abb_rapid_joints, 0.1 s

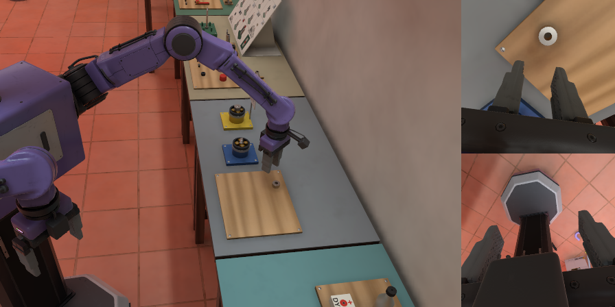R joints 144 40 61 128 101 90 -134, 343 -106 244, 0 0 -100, 0 -100 0, 94. L joints 132 32 -19 76 7 -57 155, 495 554 65, -1 0 -100, -16 -99 0, 35. Torso joints 777. Camera 863 -379 956, -37 66 -65, 84 53 7
T_ROB_R: MoveAbsJ [143.7,40.1,61.2,128.3,100.8,90.1,-133.8], vmax, fine, tool0;
T_ROB_R: g_MoveTo 94.0;
T_ROB_L: MoveAbsJ [131.6,32.5,-18.6,75.9,7.3,-57.1,154.6], vmax, fine, tool0;
T_ROB_L: g_MoveTo 34.8;
Set_torso [777.3];

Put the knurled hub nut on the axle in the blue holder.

T_ROB_R: MoveAbsJ [143.8,40.1,61.3,128.3,100.9,90.2,-133.8], vmax, fine, tool0;
T_ROB_L: MoveAbsJ [124.3,31.3,-14.3,69.3,9.7,-58.0,159.3], vmax, fine, tool0;
